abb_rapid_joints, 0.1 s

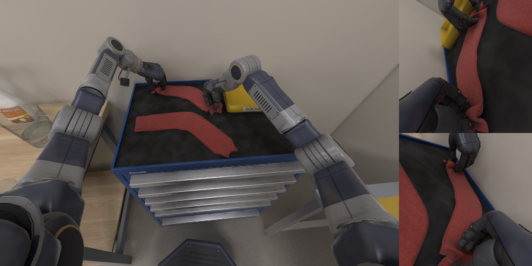R joints 8 71 -55 61 55 -70 0, 635 26 218, 2 2 -100, 74 67 3, 22, tips 15 22 125, 21 58 126, 4 60 125, -12 60 122, -28 90 109. L joints 25 80 -42 24 80 -76 -92, 724 271 218, 35 5 -94, -26 96 -4, 2, tips 15 -38 125, 21 -60 125, 4 -50 126, -12 -53 122, -28 -55 109. Torso joints 562. Base. Head 7 50. Camera 109 9 660, 64 8 -77, 12 -99 0
T_ROB_R: MoveAbsJ [7.6,70.9,-54.7,61.3,55.0,-69.9,-0.5], vmax, fine, tool0;
T_ROB_R: g_MoveTo 21.8;
T_ROB_R: Set_thumb [14.6,21.9,124.7];
T_ROB_R: Set_index [21.0,57.7,125.6];
T_ROB_R: Set_middle [4.3,59.8,125.3];
T_ROB_R: Set_ring [-12.2,59.9,121.8];
T_ROB_R: Set_little [-27.7,90.3,108.9];
T_ROB_L: MoveAbsJ [24.6,79.9,-42.4,24.4,80.0,-75.7,-91.8], vmax, fine, tool0;
T_ROB_L: g_MoveTo 2.3;
T_ROB_L: Set_thumb [15.0,-37.8,125.0];
T_ROB_L: Set_index [21.0,-60.1,125.5];
T_ROB_L: Set_middle [4.1,-50.2,126.1];
T_ROB_L: Set_ring [-12.4,-53.3,121.9];
T_ROB_L: Set_little [-27.9,-54.8,109.3];
Set_torso [561.7];
Set_base [0.0,0.0,0.0];
Set_head [6.9,50.0];

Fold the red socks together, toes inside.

T_ROB_R: MoveAbsJ [7.3,70.7,-54.8,60.5,54.8,-69.1,-0.8], vmax, fine, tool0;
T_ROB_R: g_MoveTo 11.5;
T_ROB_R: Set_thumb [14.6,27.9,124.6];
T_ROB_R: Set_index [21.0,51.7,125.6];
T_ROB_R: Set_middle [4.3,54.8,125.4];
T_ROB_R: Set_ring [-12.2,54.9,121.8];
T_ROB_R: Set_little [-27.6,90.4,108.9];
T_ROB_L: MoveAbsJ [24.1,80.1,-42.5,22.9,79.8,-75.4,-92.5], vmax, fine, tool0;
T_ROB_L: g_MoveTo 0.0;
T_ROB_L: Set_thumb [14.8,-43.9,124.0];
T_ROB_L: Set_index [21.3,-57.7,125.1];
T_ROB_L: Set_middle [4.2,-47.1,125.0];
T_ROB_L: Set_ring [-12.4,-47.3,121.9];
T_ROB_L: Set_little [-27.9,-49.8,109.3];
Set_base [-0.1,0.0,0.0];
